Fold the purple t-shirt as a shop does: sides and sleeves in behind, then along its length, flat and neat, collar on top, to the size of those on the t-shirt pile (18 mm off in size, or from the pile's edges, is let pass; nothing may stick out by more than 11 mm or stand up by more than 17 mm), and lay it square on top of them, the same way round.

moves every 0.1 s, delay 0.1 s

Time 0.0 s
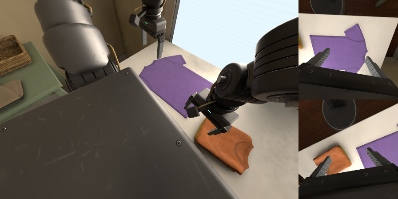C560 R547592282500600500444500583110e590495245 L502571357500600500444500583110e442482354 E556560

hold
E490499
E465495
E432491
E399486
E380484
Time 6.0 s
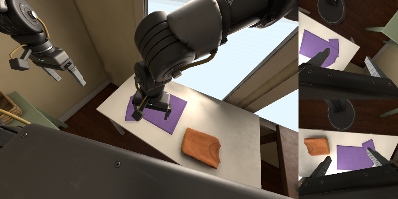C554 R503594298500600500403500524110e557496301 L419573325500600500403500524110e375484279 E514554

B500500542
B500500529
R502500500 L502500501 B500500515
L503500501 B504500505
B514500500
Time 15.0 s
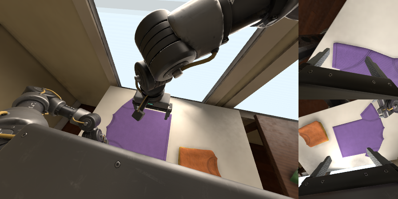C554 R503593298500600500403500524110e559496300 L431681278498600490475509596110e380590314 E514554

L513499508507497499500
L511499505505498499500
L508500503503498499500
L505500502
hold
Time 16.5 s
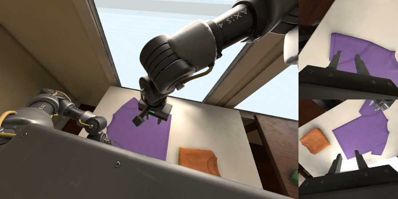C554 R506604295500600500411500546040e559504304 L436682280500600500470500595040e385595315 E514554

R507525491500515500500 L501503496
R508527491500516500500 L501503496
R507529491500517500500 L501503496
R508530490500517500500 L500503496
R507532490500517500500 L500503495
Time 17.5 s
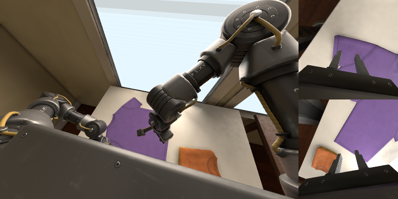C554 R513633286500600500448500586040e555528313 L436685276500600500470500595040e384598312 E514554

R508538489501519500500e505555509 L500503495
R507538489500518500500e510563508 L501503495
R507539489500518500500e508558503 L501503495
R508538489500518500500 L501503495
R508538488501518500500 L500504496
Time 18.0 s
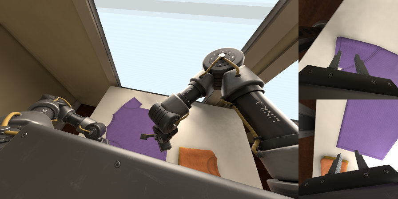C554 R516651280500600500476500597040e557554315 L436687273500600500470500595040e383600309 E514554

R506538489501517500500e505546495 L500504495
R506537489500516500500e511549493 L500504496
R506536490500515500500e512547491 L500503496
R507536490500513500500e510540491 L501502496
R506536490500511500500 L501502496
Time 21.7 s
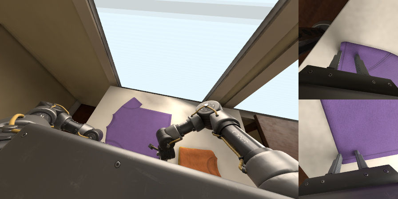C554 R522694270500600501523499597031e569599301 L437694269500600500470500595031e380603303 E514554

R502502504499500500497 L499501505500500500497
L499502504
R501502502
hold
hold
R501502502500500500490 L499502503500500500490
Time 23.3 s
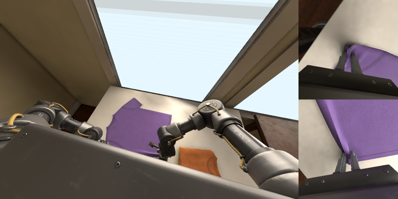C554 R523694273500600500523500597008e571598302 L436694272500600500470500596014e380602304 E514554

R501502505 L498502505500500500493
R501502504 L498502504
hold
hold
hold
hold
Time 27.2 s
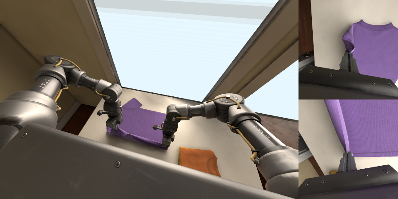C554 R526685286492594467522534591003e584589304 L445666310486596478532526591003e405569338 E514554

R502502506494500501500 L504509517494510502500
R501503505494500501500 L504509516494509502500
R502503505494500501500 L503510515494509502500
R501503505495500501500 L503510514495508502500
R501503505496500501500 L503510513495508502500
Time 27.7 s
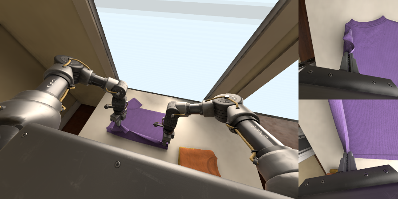C554 R527686289490590458521543587003e582590304 L447670318479593471544535582003e413570341 E514554

R501502502497500501500 L502506509
L501503504499503501500
hold
hold
hold
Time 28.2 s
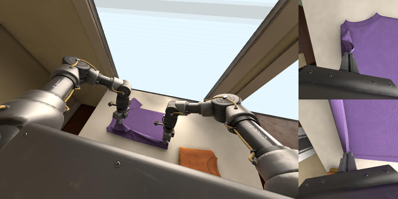C554 R527687289489588455521547586003e581590304 L447672321475592470549539578003e417571341 E514554

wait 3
R500500500
hold
L501501501499501500500
R499501501498500501500 L502503504497503500500
R500501502497500501500 L503506507495506501500
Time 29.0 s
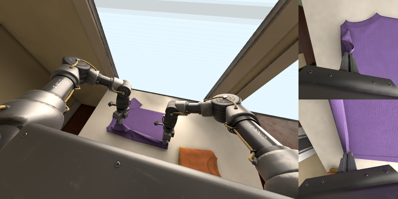C554 R527687290489589455521547586003e581590304 L447673321475592469549539578003e418572342 E514554

R500502503497500501500 L503508509495507501500
R501503503497500501500 L503510510496506502500
R501504503497500501500 L502511510497505501500
R501504503 L502511509497505501500
R501504503498500500500 L502512509497505501500
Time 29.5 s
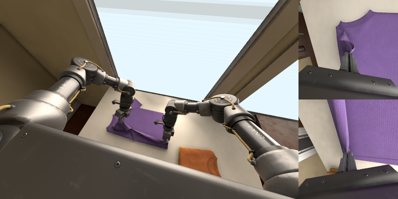C554 R527688291488586450520551583003e579591304 L448677325470589465555545570003e425575342 E514554

R501504502 L503512509497505501500
R501504502 L502512509498504501500
R501504502 L502512508498504501500
R500504502 L501513508498503501500
R500504501 L502514508499503500500
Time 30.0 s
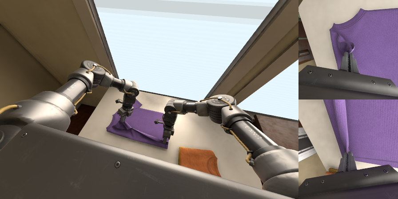C554 R527690292488585449520552583003e577592304 L449683329467587464559549564003e434579342 E514554

R500503501 L501515507499502500500
R500502500 L501515505
L500515504500501500500
L501513503
hold
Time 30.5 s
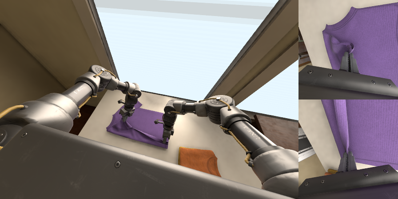C554 R527691292488585449520552583003e576592304 L450690332466586463561550562003e438584340 E514554

hold
L500500501
hold
hold
hold
L500500501
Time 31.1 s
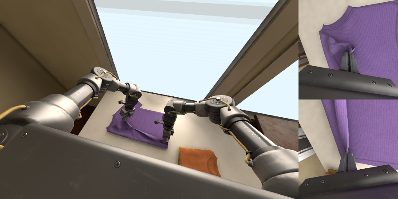C554 R527691292488585449520552583003e577592304 L450691333466587464561550562003e439585340 E514554

L500500503
L501499505499501500500
L501499505
L501500504
hold
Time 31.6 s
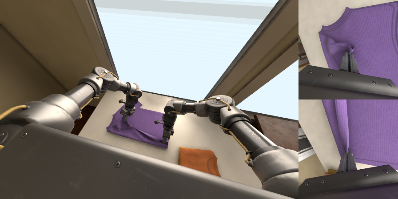C554 R527691292488585449520552583003e576592304 L450691335465586463561550561003e440585340 E514554

hold
hold
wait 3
R500500500502500500521 L500499500502500498521
R500499501505500499500 L500499501505500496500
R501498501508500498500 L500499502507500494500e479489504
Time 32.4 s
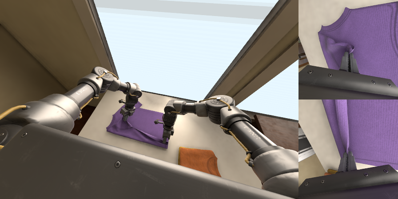C554 R527691293488587451520550584008e577592304 L450691335467588465562548562005e438584340 E514554

R500498502509500498500 L501499501507499494500
R500498501509500498500 L502498501506499494500
R500499502507500498500 L502498501506500494500
R501499501505500499500
hold
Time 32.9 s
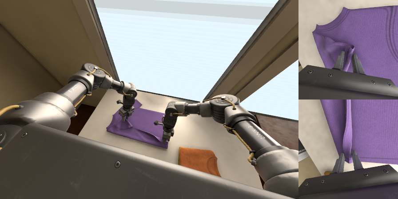C554 R527691293491592463522539590024e581591304 L451690335476594474566535566024e429580341 E514554

hold
R500500500
hold
R500500501502500499516 L501500501502500498516
R500500503506500498500 L502501502505499495500
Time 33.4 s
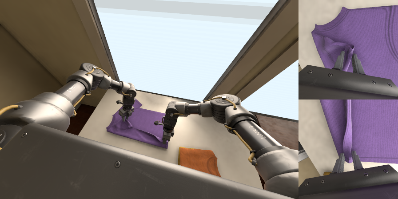C554 R527691294491593464522537590024e581591304 L451690336476594475566534567024e428580341 E514554

R501501505510500497500 L504501504508499492500
R502501506512500497500 L505502504509500491500
R502501508513500497500 L506501505509500491500
R502501509513500497500 L506501506509500491500
R502501510512500497500 L507501507509500492500
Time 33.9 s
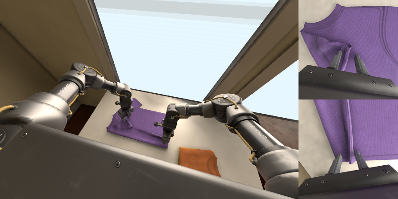C554 R528691297495598481523519595040e582590304 L453691338489599488569516571040e418579340 E514554

R503501510509499498500 L507501508507500494500
R503501511508499498500 L508501509505500496500
R504501513507500498500 L510501510504500496500
R504501515507500498500 L511501510504500496500
R504501515507500498500 L511501511504500496500
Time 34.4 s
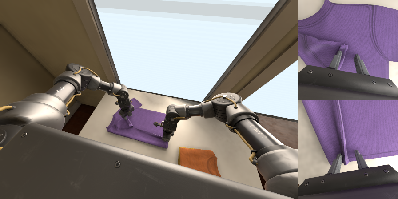C554 R530692303499600495523505597040e582589305 L458692342497600497570504571040e415579339 E514554

R503500514506500499500 L510500511503500497500
R503500513 L511500510
R503500514 L511500509
R504500514 L511500509
R504499514 L509500510
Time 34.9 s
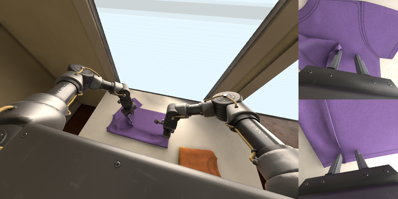C554 R531692309500600500523500597040e582588305 L463692347500600500570500571040e418580339 E514554

R504498514 L507498511
R503496515 L506495513
R503492516 L505491514
R504487517 L504487515
R505482518 L503482516
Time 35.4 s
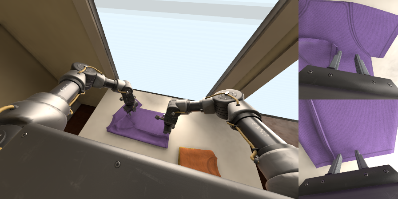C554 R533689316500600500523500597040e582585307 L465689353500600500570500571040e421578341 E514554

R506478519 L501478517e502482506
R505475519 L500475519e501479506
R504479516 L499479515
R502488509 L499488509
hold
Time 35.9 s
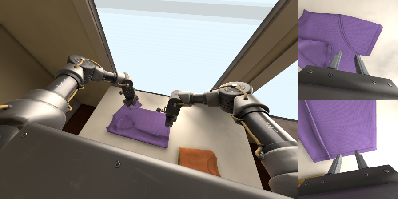C554 R535680324500600500523500597040e584577309 L465680360500600500570500571040e422571343 E514554

hold
hold
R502500505 L500500506
R503501510 L500501512
R505503515 L500502518
R505505517 L499504520
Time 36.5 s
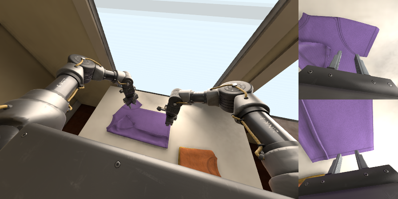C554 R536680327500600500523500597040e583577309 L465680364500600500570500571040e423571343 E514554

R506506519 L499505523
R505507519 L499507524
R505509519 L499508523501500500500
R505511518 L499510522
R505512517 L499511521
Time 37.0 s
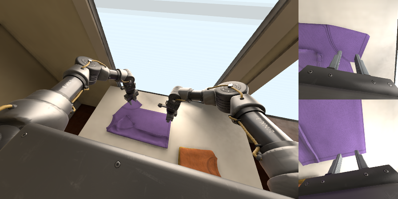C554 R538684336500600500523500597040e580578309 L464684375500600500570500571040e430574343 E514554

R504512516 L500513519
R504513514 L500514517
R503514512 L500515515
R502514509 L500515512
R502512508 L500513509
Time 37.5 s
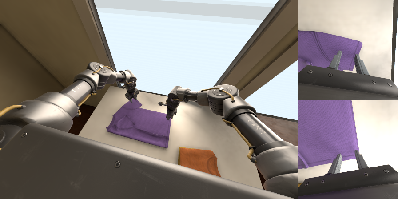C554 R540691342500600500523500597040e574583309 L464690383500600500570500571040e440581341 E514554

R502507505 L499509505
hold
hold
hold
R500500500
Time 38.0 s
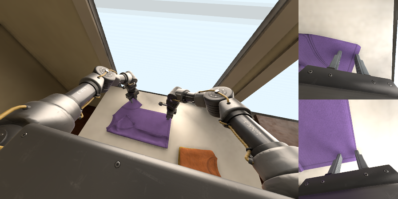C554 R540692344500600500523500597040e573584308 L464693384500600500570500571040e442584340 E514554

R500503500500501499500 L501503500
R499506500 L501505500
R499506499 L501506499
R499504500 L500504500
R500503500 L500503500
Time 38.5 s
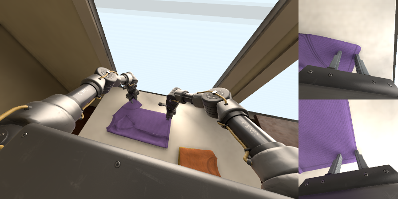C554 R540694344501600500524500597040e571586308 L465694384500600500570500571040e444585340 E514554

hold
R500503500
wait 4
R499503499500500500490 L499503499499500500490
R499503497 L497503497
R499503496 L496503496
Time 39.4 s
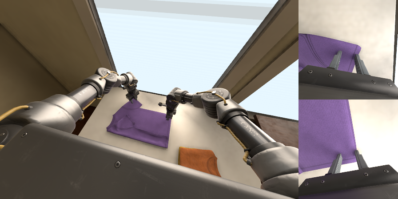C554 R540694344501600500524500597035e570586308 L464694384500600500570500571032e444585340 E514554

R499503496500500500492 L496503496500500500496
hold
hold
hold
R500503498500500500490 L498503498499500501490
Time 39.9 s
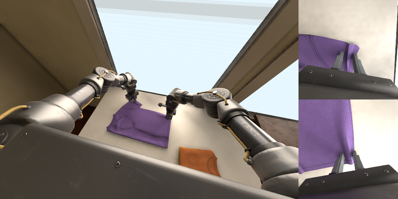C554 R540694343500600500524500597027e571586308 L464694383500600501570499571028e441585340 E514554

R499502496 L497503497
R499503496 L497503496500500500497
R499503496 L497503497
L497503497
hold
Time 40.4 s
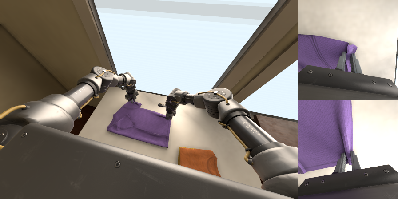C554 R539694341501600500524500597017e572586308 L463694382500600501570499571016e439584340 E514554

R500503499500500500504
hold
L499503499499500501505
R500503499500500500497
hold
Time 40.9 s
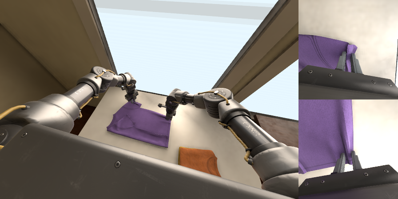C554 R539694341501600500524499597020e572586308 L462694382500600501570500571020e440584340 E514554

L499503500500500500497
hold
hold
hold
R500503498500500500491 L499503499499501500491
